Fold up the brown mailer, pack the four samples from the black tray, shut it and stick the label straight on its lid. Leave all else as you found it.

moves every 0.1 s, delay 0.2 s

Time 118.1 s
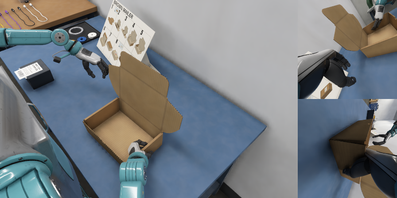C547 R498691357562567540439510578005t515546623i521566624m504567624e481652249 L442672447519598497402519509036t515479624i521428625m504428625e345616428

L527531531501486497500
L527532526501489498500
L524532520502494498500
L521529514502498499500
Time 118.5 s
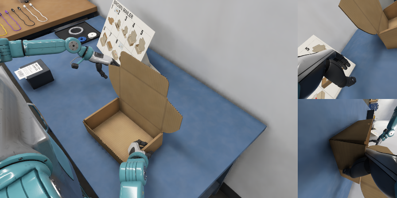C547 R498691357562567540439510578005t515546623i521566624m504567624e481652249 L453685460523597501403523489036t515479624i521428625m504428625e357627426

L516518509
L513507507
L512501507
L514500508
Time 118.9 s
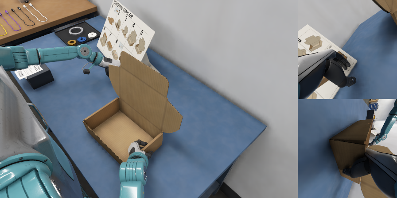C547 R498691357562567540439510578005t515546623i521566624m504567624e481652249 L460693465524597502404524488036t515479624i521428625m504428625e368633425

L515500509m500499500
L514500509
L513500508
L511500507
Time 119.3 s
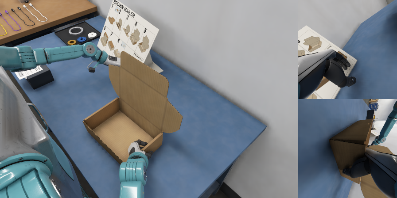C547 R498691357562567540439510578005t515546623i521566624m504567624e481652249 L466693468524597503404524488036t515479624i521428625m504427625e376633425

L508500505
L505501502
hold
hold
